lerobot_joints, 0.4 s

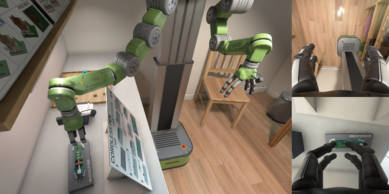R joints 52 35 8 57 137 126 76, 419 -621 140, 1 3 -100, 99 14 1, 20, tips 19 -17 147, 18 18 146, -18 19 146, -18 -18 146. L joints -5 -55 85 86 111 158 -153, 348 172 239, 0 0 -100, 0 -100 0, 126, tips 18 74 147, 18 -74 147, -18 -74 147, -18 74 147. Torso joints 825. Base. Camera 902 -470 734, -75 21 -63, 22 97 5
{"right_j1.pos": 51.9, "right_j2.pos": 34.9, "right_j3.pos": 8.4, "right_j4.pos": 56.8, "right_j5.pos": 136.9, "right_j6.pos": 125.8, "right_j7.pos": 75.8, "right_grip.pos": 15, "right_thumb_x.pos": 18.7, "right_thumb_y.pos": -17.0, "right_thumb_z.pos": 146.5, "right_index_x.pos": 18.4, "right_index_y.pos": 18.5, "right_index_z.pos": 146.4, "right_middle_x.pos": -18.4, "right_middle_y.pos": 19.0, "right_middle_z.pos": 146.2, "right_ring_x.pos": -18.4, "right_ring_y.pos": -18.5, "right_ring_z.pos": 146.4, "left_j1.pos": -5.2, "left_j2.pos": -55.0, "left_j3.pos": 85.3, "left_j4.pos": 86.1, "left_j5.pos": 111.4, "left_j6.pos": 157.9, "left_j7.pos": -153.5, "left_grip.pos": 100, "left_thumb_x.pos": 18.4, "left_thumb_y.pos": 74.0, "left_thumb_z.pos": 146.6, "left_index_x.pos": 18.4, "left_index_y.pos": -74.1, "left_index_z.pos": 146.5, "left_middle_x.pos": -18.4, "left_middle_y.pos": -74.1, "left_middle_z.pos": 146.5, "left_ring_x.pos": -18.4, "left_ring_y.pos": 74.1, "left_ring_z.pos": 146.5, "t1.pos": 824.5, "forward.pos": 0.0, "left.pos": 0.0, "turn_left.pos": 0.0}

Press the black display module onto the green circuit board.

{"right_j1.pos": 52.7, "right_j2.pos": 33.5, "right_j3.pos": 9.4, "right_j4.pos": 58.2, "right_j5.pos": 136.3, "right_j6.pos": 127.3, "right_j7.pos": 74.2, "right_grip.pos": 13, "right_thumb_x.pos": 18.7, "right_thumb_y.pos": -16.7, "right_thumb_z.pos": 146.9, "right_index_x.pos": 18.4, "right_index_y.pos": 16.4, "right_index_z.pos": 146.5, "right_middle_x.pos": -18.4, "right_middle_y.pos": 17.2, "right_middle_z.pos": 146.3, "right_ring_x.pos": -18.4, "right_ring_y.pos": -16.9, "right_ring_z.pos": 146.4, "left_j1.pos": -5.3, "left_j2.pos": -56.9, "left_j3.pos": 85.2, "left_j4.pos": 88.4, "left_j5.pos": 111.4, "left_j6.pos": 157.9, "left_j7.pos": -153.3, "left_grip.pos": 100, "left_thumb_x.pos": 18.4, "left_thumb_y.pos": 74.0, "left_thumb_z.pos": 146.6, "left_index_x.pos": 18.4, "left_index_y.pos": -74.1, "left_index_z.pos": 146.5, "left_middle_x.pos": -18.4, "left_middle_y.pos": -74.1, "left_middle_z.pos": 146.5, "left_ring_x.pos": -18.4, "left_ring_y.pos": 74.1, "left_ring_z.pos": 146.5, "t1.pos": 824.5, "forward.pos": -47.3, "left.pos": 0.0, "turn_left.pos": 0.0}
